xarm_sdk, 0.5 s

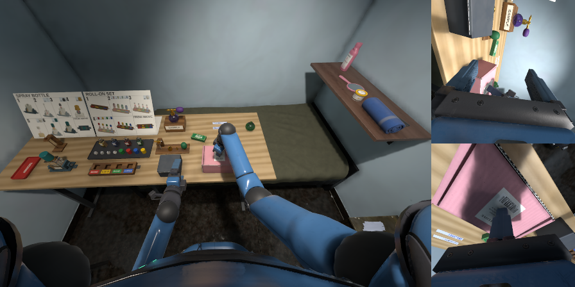R 603 -35 108, 11 14 -98, -81 58 0, 0. L 466 159 186, 94 -1 -34, 34 0 94, 94. Base. Head -2 52. Camera 102 -3 854, 61 -2 -79, -3 -100 0
right.set_servo_cartesian([602.9, -35.5, 107.8, -179.9, 10.3, -125.4])
right.set_gripper_position(0)
left.set_servo_cartesian([466.0, 159.5, 186.0, 110.1, 0.0, 89.2])
left.set_gripper_position(850)
base.move(0.0, 0.0, 0.0)
head.move(-1.7, 52.4)

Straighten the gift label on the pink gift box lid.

right.set_servo_cartesian([595.8, -35.3, 111.5, -180.1, 10.2, -125.4])
left.set_servo_cartesian([467.7, 159.8, 184.8, 110.1, 0.0, 89.3])
base.move(0.1, 0.0, 0.0)
